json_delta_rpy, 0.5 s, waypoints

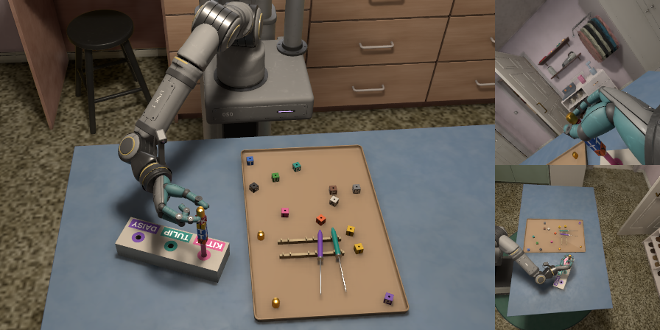R 652 -120 1014, 44 90 -5, 90 -44 0, 11, tips 13 23 105, 12 56 105, 5 37 62. Base. Camera 1356 -87 1852, -70 6 -71, 8 100 0

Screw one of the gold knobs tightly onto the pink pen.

{"arm": {"position": {"x": 0.0, "y": -0.7, "z": -1.0}, "rotation": {"roll": 0.0, "pitch": 0.1, "yaw": 10.9}, "thumb": {"thumb_x": 0.3, "thumb_y": -0.2, "thumb_z": 0.0}, "index": {"index_x": -0.2, "index_y": -0.1, "index_z": 0.0}, "middle": {"middle_x": -0.1, "middle_y": 0.1, "middle_z": 0.2}}}
